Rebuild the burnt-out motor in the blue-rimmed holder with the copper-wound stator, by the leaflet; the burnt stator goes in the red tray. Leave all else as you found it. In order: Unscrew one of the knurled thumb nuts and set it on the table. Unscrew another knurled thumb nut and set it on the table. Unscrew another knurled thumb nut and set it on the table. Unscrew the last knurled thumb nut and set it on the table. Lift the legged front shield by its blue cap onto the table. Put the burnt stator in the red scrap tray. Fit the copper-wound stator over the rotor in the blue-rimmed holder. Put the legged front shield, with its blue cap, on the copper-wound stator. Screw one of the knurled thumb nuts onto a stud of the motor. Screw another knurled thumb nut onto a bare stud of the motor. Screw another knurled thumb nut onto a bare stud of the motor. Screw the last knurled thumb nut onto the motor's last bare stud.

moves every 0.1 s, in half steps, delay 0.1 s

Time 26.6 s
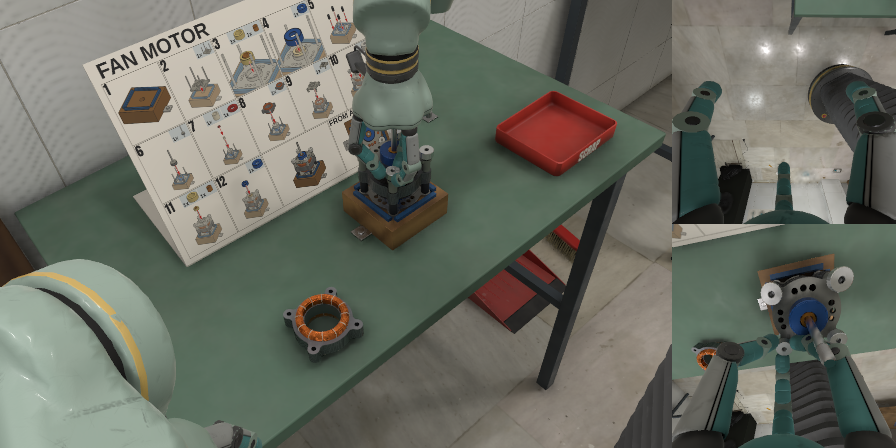C546 R508636409499600499600501498016t500484648i513510647m485506647e576570432 L467610286500600500536500593142t500582647i571459647m429459647e508557228

R503498499500630500500i503501500
R503498499500650500500m499501500
R503498499498658499500
R503498499498652499500t500506499i495496499m505499500
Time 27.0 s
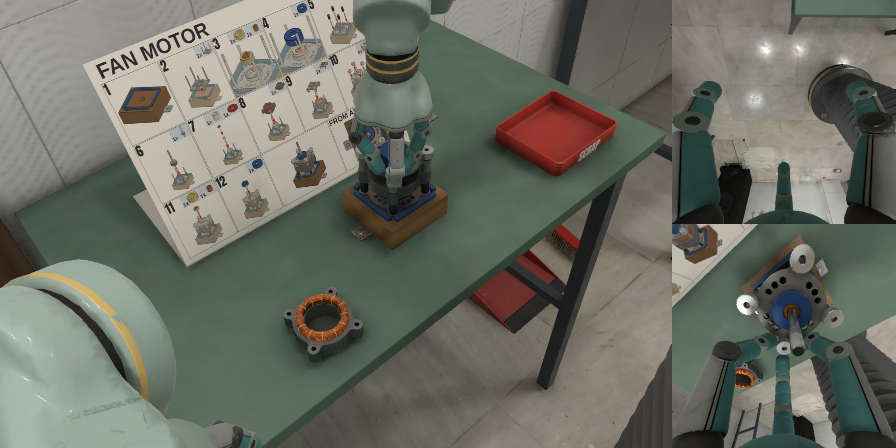C546 R508636409499600500584501445022t500481648i516510647m483508647e576572432 L467610286500600500536500593142t500582647i571459647m429459647e508557228

R502498501500612500500t500507499m505498500
R503498499500556500500t500507500m505498500
R503498499500478500500t500502499i498499499m502499499
R504498498500412500500t500505497i492496496m506496496
